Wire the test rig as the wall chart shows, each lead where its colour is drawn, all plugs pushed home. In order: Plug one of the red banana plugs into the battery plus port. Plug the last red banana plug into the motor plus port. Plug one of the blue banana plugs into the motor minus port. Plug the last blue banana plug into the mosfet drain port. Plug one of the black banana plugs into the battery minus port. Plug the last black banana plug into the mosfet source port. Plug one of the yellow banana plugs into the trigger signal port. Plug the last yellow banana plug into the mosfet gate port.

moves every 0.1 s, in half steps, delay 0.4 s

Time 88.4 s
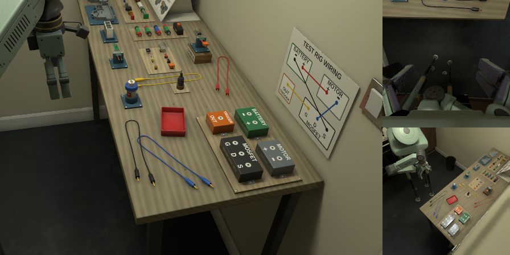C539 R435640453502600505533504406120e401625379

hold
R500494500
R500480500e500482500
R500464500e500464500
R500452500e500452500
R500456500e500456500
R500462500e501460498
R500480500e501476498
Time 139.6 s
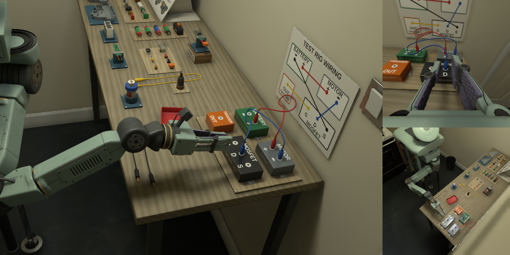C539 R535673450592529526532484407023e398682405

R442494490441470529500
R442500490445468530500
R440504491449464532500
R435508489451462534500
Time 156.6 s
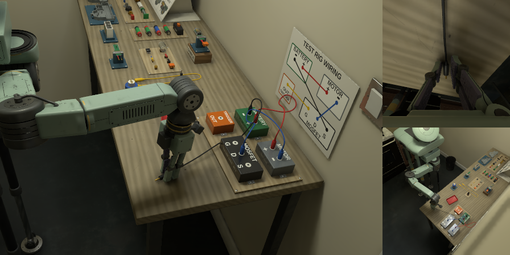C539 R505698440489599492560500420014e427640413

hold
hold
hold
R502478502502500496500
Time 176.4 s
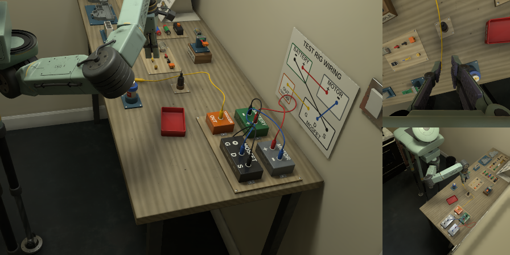C539 R483667545507599507494507400022e469631456

R496544504498500506500
R500518500
hold
hold
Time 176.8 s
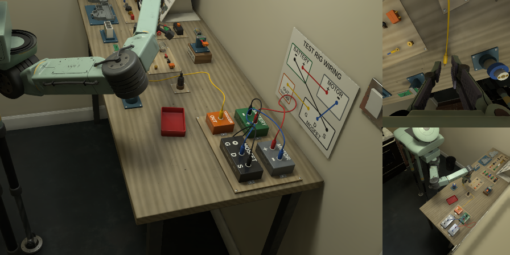C539 R478686552487599501492500400022e475640463

hold
R500508500500506496500
R500518498500510492500
R500522498500512490500
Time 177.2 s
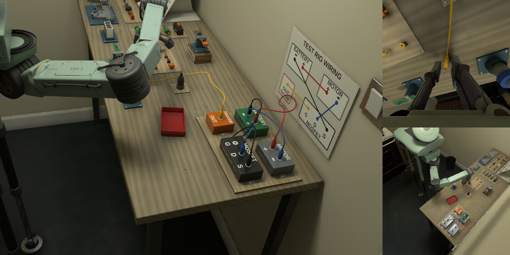C539 R477690552486599501492500400022e475642463

R500522498500512490500
R498524500500508494500
R500524500
R500520500
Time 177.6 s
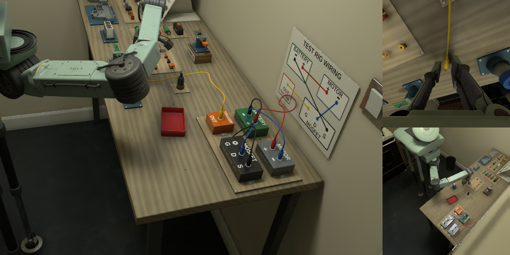C539 R477692552489599501488500401022e475641462

R500512500
R500506500
hold
R500502500500500500479
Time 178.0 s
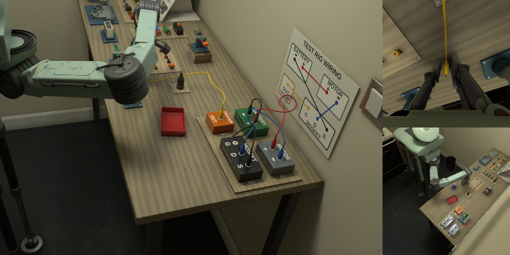C539 R477697552493600501483500401022e475642461

hold
hold
hold
hold
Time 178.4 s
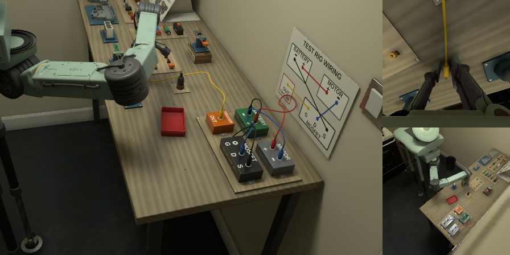C539 R477698552493600501483500401021e475642461

hold
hold
hold
hold
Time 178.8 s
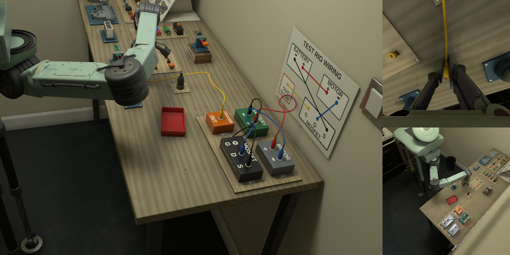C539 R477698552493600501483500401011e475642461

hold
R502476498500500498500
R502446498500500496500
R508410494502500490500
R511388488503500484500e478448489
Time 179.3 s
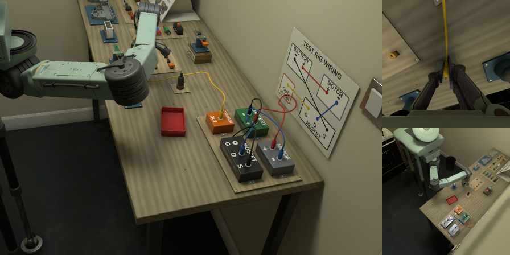C539 R477698552493600501483500401010e475642461

R519378479503500478500
R525384473503498476500
R533390465503496472500
R538396458505496470500
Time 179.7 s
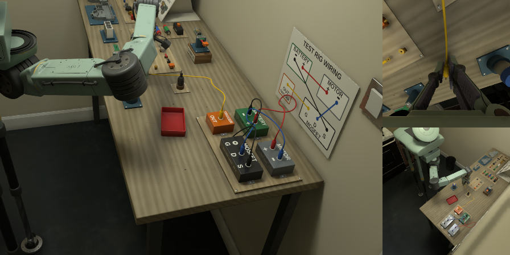C539 R478685551498600502483502401010e472634460

R544408450505494466500
R548416446504494464500e464488453
R553424440502494462500
R555434438502494462500
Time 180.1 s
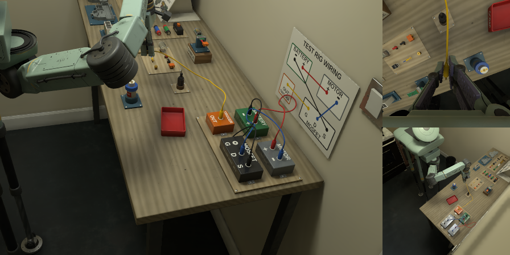C539 R484661545517598505486507401010e464623454

R561442431500492460500
R563448427500492460500
R567458425500494458500
R569468423500494458500
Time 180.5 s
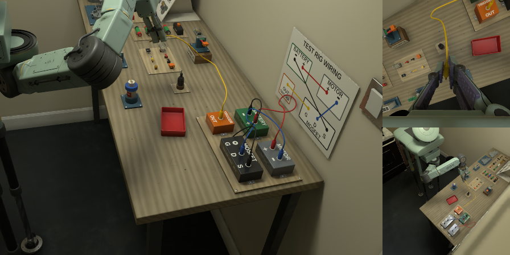C539 R494643533541591509493513401010e456622443

R569478421498494460500
R571486419498494460500
R571496417498494460500
R571506417496494462500
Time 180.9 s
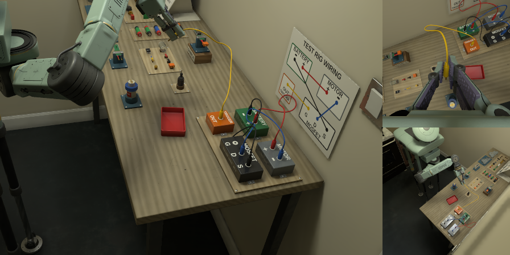C539 R507633518565575512502514401010e447629430

R571518419496496464500
R571530419497496466500
R569544419497496468500
R565556421497498470500
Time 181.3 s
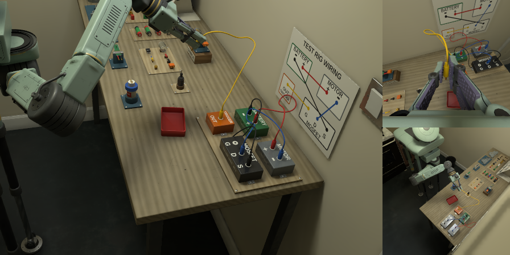C539 R521631500583554514510510401010e439644418

R563576425497500472500
R557592432499500476500
R546604446499500484500
R538616454500500490500
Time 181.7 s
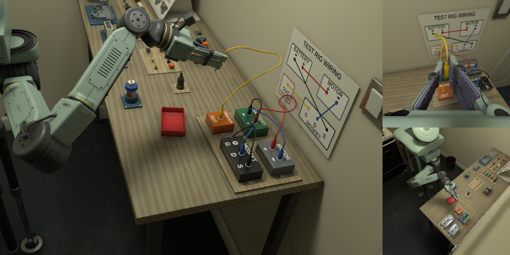C539 R536638483593534515515504401010e431666411

R527616469500500494500e465592518
R515606481e469574517
R508578492e479552515
R504550498e488530510
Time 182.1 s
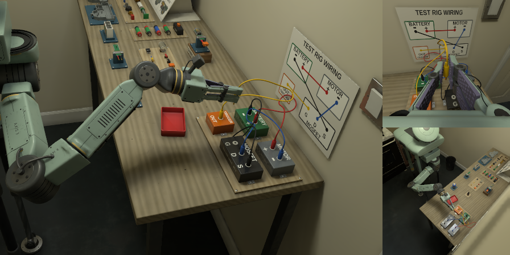C539 R547657470597520515516500401010e424691412

R500522500
hold
hold
R500500500
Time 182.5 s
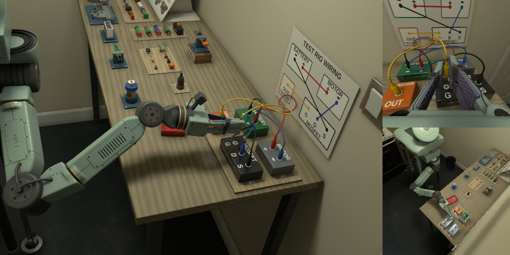C539 R550676466597518515516500401010e419703415

hold
R500508500498500498500
R500516500496500498500
R498518500
R500514500
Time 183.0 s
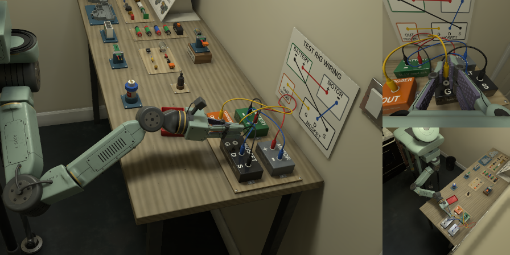C539 R550678466597518515516500401010e418703416

R500514500
R500518500
R500520500498500504500
R500522500
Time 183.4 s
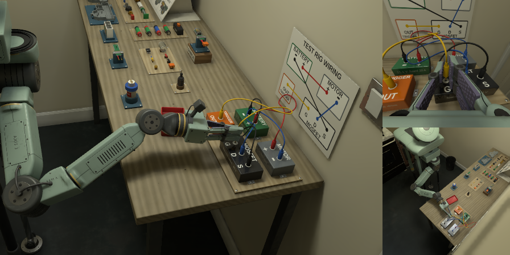C539 R550681466597518515516498401010e417706416

R500522500500500506500
R500526500500500506500
R502532500500500508500
R502536500498500510500
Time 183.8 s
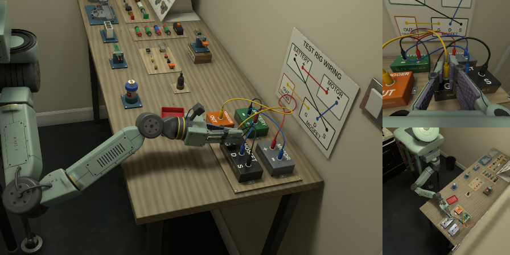C539 R550683466597518515516497401010e417707417

R502534500
R502532500
R500522500500502508500e500494494
R500512500502502504500
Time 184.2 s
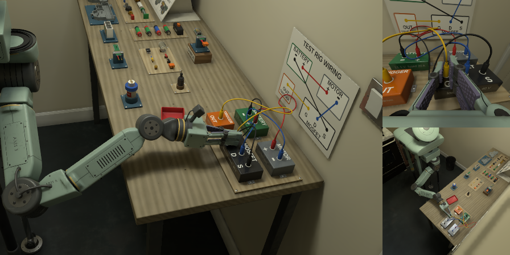C539 R550685466597517515516497401010e416708418

R500504500502500502500
R498498500502500500500
R498496500
hold
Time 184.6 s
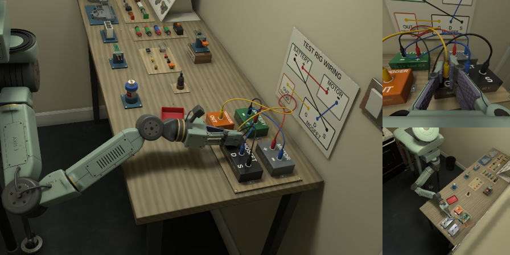C539 R550685466597517515516497401010e416708417

hold
R500498500500500500512
R500500500
hold
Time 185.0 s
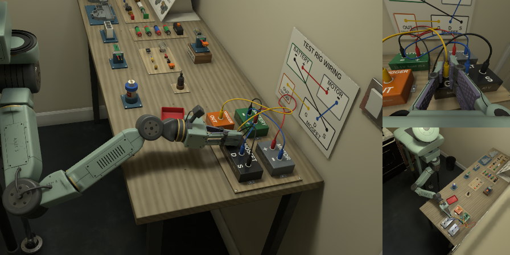C539 R550685466597517515515498401010e416708418

hold
hold
hold
hold
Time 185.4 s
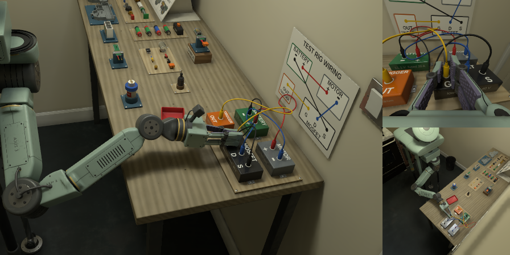C539 R550685466597517515516498401023e416708418

hold
R480488497
R458472492
R441442488500500506500e469450465
R437418489499500514500e478408451
R440406491497500524500e492370448
R446408492495500532540
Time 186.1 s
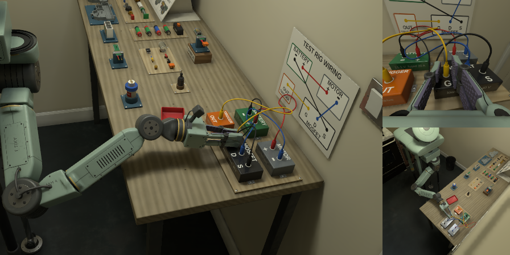C539 R547683466597517515515498401022e413708416

R450420492496500538540
R448430492496500542540
R446450492496500542540
R450470494496500538540
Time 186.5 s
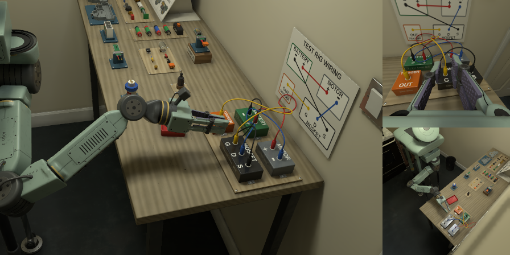C539 R535667464595529514515499401022e410685407

R464490496495500528540
R482504497497500518540
R494508498498500510540
R500502500500500504540
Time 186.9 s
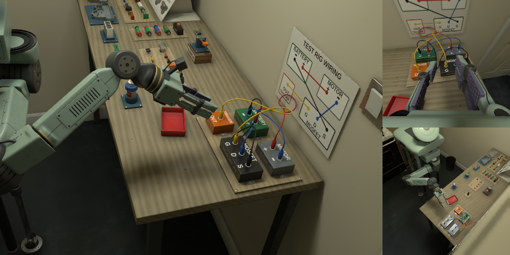C539 R523654462583555513515500401049e410660404

R500500500500500500540
hold
hold
hold
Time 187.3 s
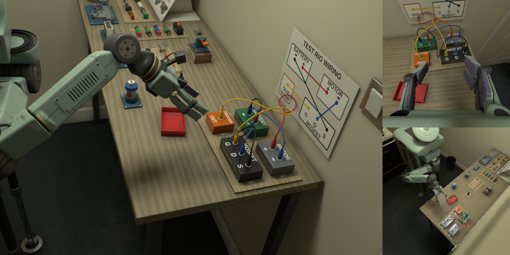C539 R520654462576564511515500401084e410656405

hold
hold
hold
hold
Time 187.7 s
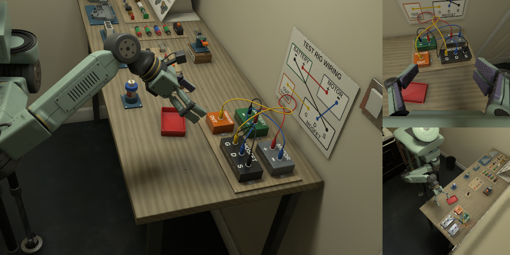C539 R520654462576564511515500401119e410657405

hold
hold
hold
hold
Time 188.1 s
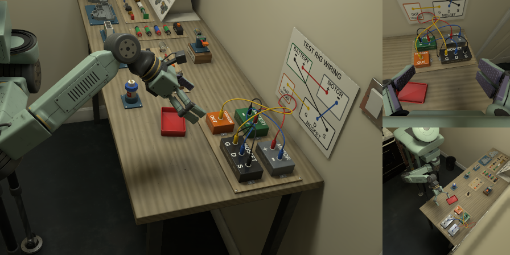C539 R520654462576564511515500401120e410657405

hold
hold
hold
hold
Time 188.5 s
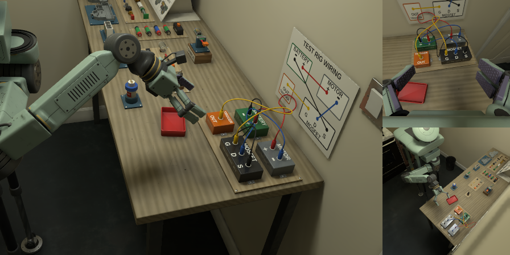C539 R520654462576564511515500401120e410657405

done
